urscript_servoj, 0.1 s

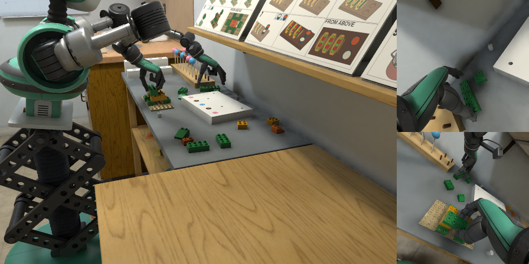R joints 123 11 -105 122 -115 83 -65, 395 83 889, 1 4 -100, 100 0 1, 25, tips 16 25 124, 23 65 125, 5 65 124, -10 43 56, -22 42 51. L joints 121 34 -125 77 94 -37 30, 686 163 863, -1 -1 -100, -96 27 1, 96, tips 15 12 123, 24 -106 124, 6 -106 125, -10 -41 66, -21 -39 60. Torso joints 177. Base. Camera 162 -1233 1267, 29 87 -40, 95 -32 -1
servoj([2.1392, 0.1923, -1.8239, 2.1230, -2.0028, 1.4408, -1.1280]) # right
rq_move(188) # right
set_thumb([0.016, 0.025, 0.124]) # right
set_index([0.023, 0.065, 0.125]) # right
set_middle([0.005, 0.065, 0.124]) # right
set_ring([-0.010, 0.043, 0.056]) # right
set_little([-0.022, 0.042, 0.051]) # right
servoj([2.1099, 0.5933, -2.1757, 1.3441, 1.6366, -0.6522, 0.5252]) # left
rq_move(0) # left
set_thumb([0.015, 0.012, 0.123]) # left
set_index([0.024, -0.106, 0.124]) # left
set_middle([0.006, -0.106, 0.125]) # left
set_ring([-0.010, -0.041, 0.066]) # left
set_little([-0.021, -0.039, 0.060]) # left
set_torso([0.177])
set_base([0.000, 0.000, 0.0000])

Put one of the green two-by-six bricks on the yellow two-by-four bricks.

servoj([2.1186, 0.1814, -1.8519, 2.1163, -2.0289, 1.4283, -1.1161]) # right
rq_move(228) # right
set_thumb([0.019, 0.063, 0.108]) # right
set_index([0.021, 0.043, 0.117]) # right
set_middle([0.005, 0.048, 0.117]) # right
servoj([2.1045, 0.5910, -2.1721, 1.3338, 1.6441, -0.6531, 0.5145]) # left
set_base([0.000, 0.000, 0.0002])
